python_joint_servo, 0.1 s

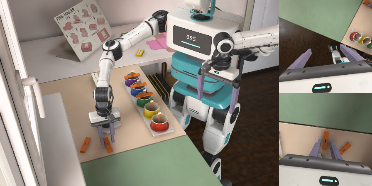R joints 78 16 -88 55 -99 82 -19, 589 -138 36, 0 0 -100, 85 -52 0, 38. L joints -24 130 42 119 -54 82 -131, 358 257 298, 0 0 -100, 0 -100 0, 128. Torso joints 381. Base. Camera 1322 710 1079, -61 -54 -58, -65 76 -3
right.servo_j([1.355, 0.284, -1.542, 0.958, -1.725, 1.428, -0.340])
right.gripper.move(0.038)
left.servo_j([-0.426, 2.263, 0.729, 2.079, -0.939, 1.426, -2.286])
left.gripper.move(0.128)
torso.move(0.381)
base.move(0.000, 0.000, 0.000)

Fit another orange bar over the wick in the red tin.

right.servo_j([1.337, 0.282, -1.547, 0.949, -1.732, 1.409, -0.344])
